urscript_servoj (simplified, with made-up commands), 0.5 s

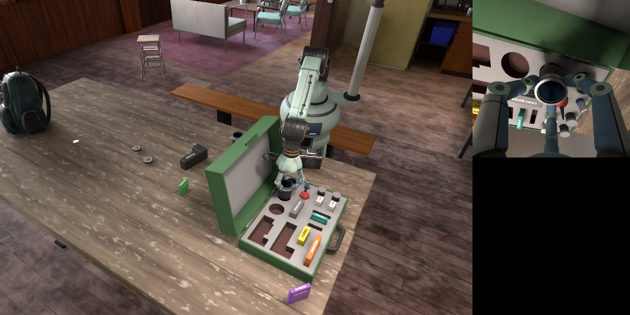R joints 6 52 59 1 61 -153, 636 -69 112, 1 0 -100, -84 55 -1, 45, tips 0 -30 146, 26 15 146, -27 16 147. Torso joints 275. Base. Camera 1558 -65 921, -78 -17 -60, -23 97 1
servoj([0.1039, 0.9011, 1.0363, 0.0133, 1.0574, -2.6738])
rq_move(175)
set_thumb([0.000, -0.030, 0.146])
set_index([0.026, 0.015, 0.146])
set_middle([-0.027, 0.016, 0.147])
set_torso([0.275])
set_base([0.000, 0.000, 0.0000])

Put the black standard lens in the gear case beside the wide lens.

servoj([0.0992, 0.9121, 1.0477, 0.0026, 1.0261, -2.6640])
rq_move(202)
set_thumb([0.000, -0.013, 0.141])
set_index([0.007, 0.004, 0.137])
set_middle([-0.007, 0.001, 0.138])
set_base([0.000, 0.000, -0.0001])
